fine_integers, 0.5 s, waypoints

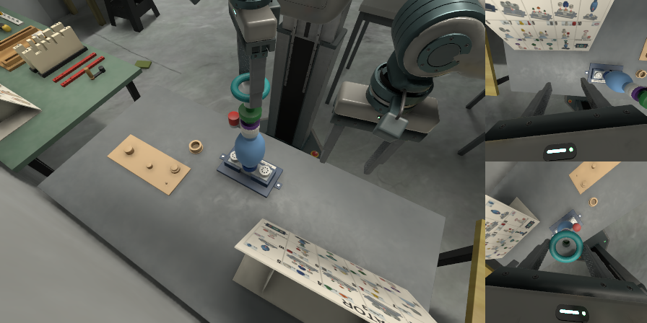R 432 59 374, 0 0 -100, -70 -71 0, 83. L 458 300 312, 0 0 -100, 23 -97 0, 75. Base. Camera 767 260 713, -43 -29 -86, -53 85 -2
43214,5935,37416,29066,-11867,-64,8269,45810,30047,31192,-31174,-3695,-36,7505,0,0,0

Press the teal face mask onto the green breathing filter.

43193,5966,36209,29086,-11872,-69,7273,45812,30054,31192,-31174,-3696,-35,7505,-2,0,3
